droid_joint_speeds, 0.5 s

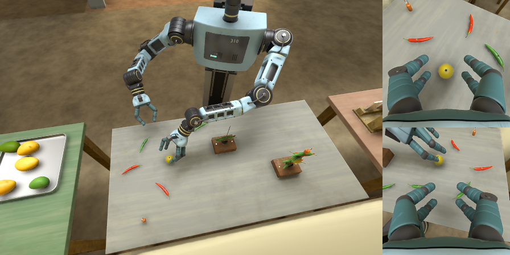R joints -24 47 24 125 75 -60 64, 457 -311 976, 63 44 -64, 57 -82 0, 38, tips 19 -27 131, 19 27 131, -19 27 131, -19 -27 131. L joints 65 -5 -77 61 39 -53 124, 594 -171 940, 54 -42 -73, -61 -79 0, 64, tips 19 40 131, 19 -40 131, -19 -40 131, -19 40 131. Torso joints 733. Base. Camera 889 -2 1719, -51 -11 -86, -21 98 0

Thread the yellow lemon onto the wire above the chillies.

[0.06, -0.10, -0.18, 0.07, -0.57, 0.12, 0.54, 0.66, 0.000, 0.000, 0.000, 0.000, 0.000, 0.000, 0.000, 0.000, 0.000, 0.000, 0.000, 0.000, -0.10, -0.05, -0.04, -0.15, -0.07, 0.14, -0.02, 0.56, 0.000, -0.017, 0.000, 0.000, 0.016, -0.001, 0.000, 0.015, 0.000, 0.000, -0.016, 0.000, 0.000, 0.000, 0.000, 0.000]
